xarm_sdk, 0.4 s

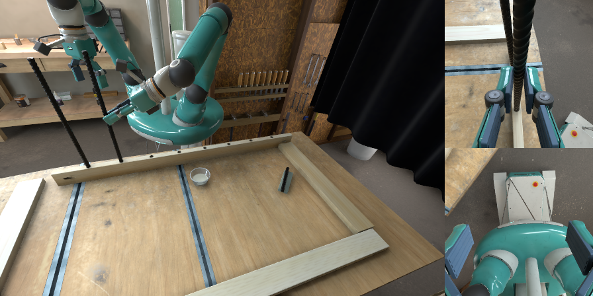R 437 38 254, 0 0 -100, 0 -100 0, 96. L 514 197 219, 55 -67 -50, -77 -64 0, 12. Camera 830 672 514, -72 -30 -62, -43 90 6
right.set_servo_cartesian([437.5, 37.7, 254.0, -180.0, 0.1, 0.0])
right.set_gripper_position(850)
left.set_servo_cartesian([514.3, 196.7, 219.4, -179.9, -60.2, -50.6])
left.set_gripper_position(106)

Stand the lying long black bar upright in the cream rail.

right.set_servo_cartesian([437.2, 37.6, 254.2, -180.0, 0.0, 0.0])
left.set_servo_cartesian([514.3, 196.6, 209.6, -179.8, -60.4, -50.6])
left.set_gripper_position(0)
